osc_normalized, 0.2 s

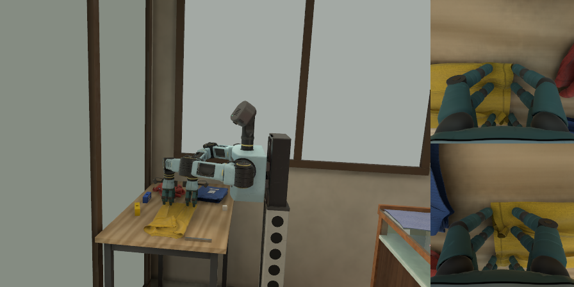R 340 -136 817, 1 0 -100, 3 100 0, 30, tips 19 -23 131, 19 23 131, -19 23 130, -19 -23 131. L 471 -139 817, 0 0 -100, -3 -100 0, 30, tips 18 23 131, 19 -23 131, -19 -23 131, -19 23 131. Base. Camera 106 1635 1450, 6 -99 -16, -100 -7 4

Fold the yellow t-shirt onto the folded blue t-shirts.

[-0.001, 0.009, 0.001, 0.000, 0.000, 0.000, 0.61, 0.000, 0.031, 0.000, 0.000, -0.029, -0.001, 0.000, -0.031, 0.000, 0.000, 0.036, -0.001, 0.005, 0.008, 0.000, 0.000, 0.000, 0.000, 0.60, 0.000, -0.035, -0.001, 0.000, 0.031, 0.000, 0.000, 0.031, 0.002, 0.000, -0.035, -0.003, 0.000, 0.000, 0.000]
